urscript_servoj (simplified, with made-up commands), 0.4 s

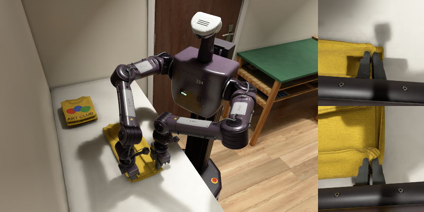R joints 101 5 -122 67 -65 30 -4, 543 -36 818, -13 5 -99, 40 92 0, 5. L joints 97 18 -108 105 -71 -1 153, 422 19 817, 6 -3 -100, 40 92 0, 4. Torso joints 652. Base. Camera 995 423 1753, -63 -46 -62, -61 79 3
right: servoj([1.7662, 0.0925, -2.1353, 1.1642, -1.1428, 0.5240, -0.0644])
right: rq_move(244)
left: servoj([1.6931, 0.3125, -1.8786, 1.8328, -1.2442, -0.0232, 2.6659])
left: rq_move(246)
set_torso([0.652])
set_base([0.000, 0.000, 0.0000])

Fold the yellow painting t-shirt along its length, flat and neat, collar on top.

right: servoj([1.8053, 0.1134, -2.1191, 1.2004, -1.1696, 0.5371, -0.0605])
right: rq_move(255)
left: servoj([1.7399, 0.3083, -1.8657, 1.8573, -1.2592, 0.0193, 2.6963])
left: rq_move(250)
set_base([0.000, 0.000, 0.0006])
